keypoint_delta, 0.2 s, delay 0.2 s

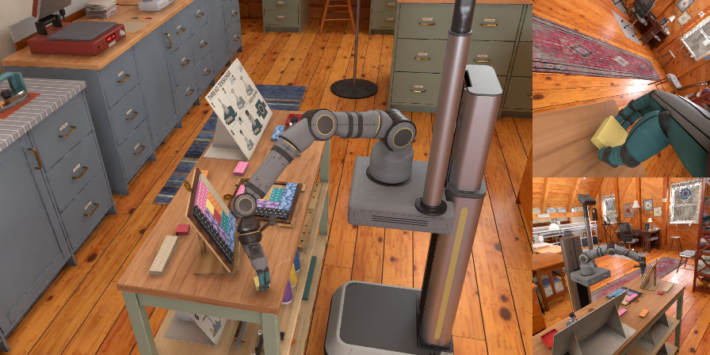R -60 984 973, -1 100 0, 27 0 -96, 35, tips 13 12 104, 18 59 105, 4 59 105. Base. Camera 1796, -3 55 83, 100 5 0

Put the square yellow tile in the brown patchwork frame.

R494440563505500485497500515t501514498i499490498m500493499 B500500500
